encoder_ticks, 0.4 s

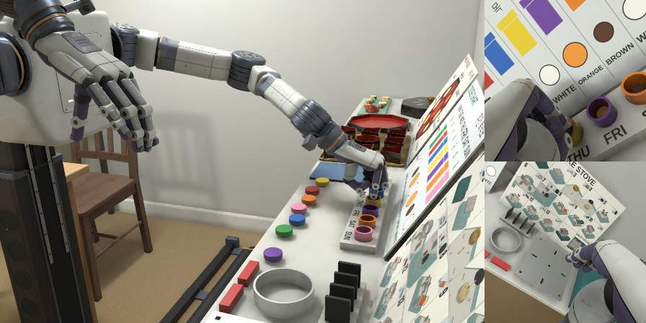R joints 86 80 -59 126 -101 86 -136, 460 -333 301, 0 0 -100, 100 0 0, 96, tips 15 -12 123, 21 106 124, 4 106 125, -13 107 122, -28 104 102. L joints 73 30 -91 73 33 -47 67, 741 160 33, 21 0 -98, -98 0 -21, 0, tips 21 -44 80, 17 -48 125, 6 -44 74, -10 -40 66, -22 -39 59. Torso joints 687. Base. Camera 848 -796 459, -38 87 -33, 92 38 -5
3021,2957,1380,3479,898,3027,503,96,15,-12,123,21,106,124,4,106,125,-13,107,122,-28,104,102,2882,2389,1012,2875,2425,1509,2812,0,21,-44,80,17,-48,125,6,-44,74,-10,-40,66,-22,-39,59,687,0,0,2048

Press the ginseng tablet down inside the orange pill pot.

3021,2957,1379,3479,897,3027,504,96,15,-12,123,21,106,124,4,106,125,-13,107,122,-28,104,102,2877,2395,1008,2878,2408,1517,2826,0,21,-44,80,17,-48,125,6,-43,75,-10,-40,66,-22,-38,60,687,0,0,2048
